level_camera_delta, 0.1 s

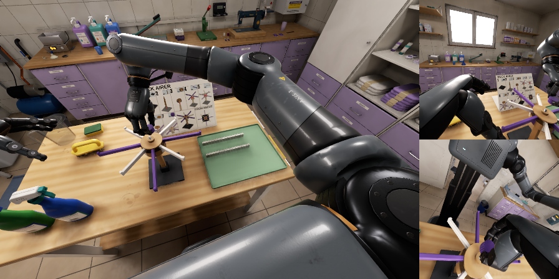R -214 384 360, -1 100 -3, -17 -3 -99, 23, tips 17 27 123, 25 66 124, 6 67 124, -14 42 56. L -480 338 269, 63 72 30, 27 15 -95, 96, tips 17 13 122, 29 -106 123, 6 -107 125, -18 -107 121. Base. Head -20 52. Camera 716, 0 78 62, 100 0 0

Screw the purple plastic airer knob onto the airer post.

R485514499501498500485t501518495i499492498m500490496r500500500 L501500500 B500500500
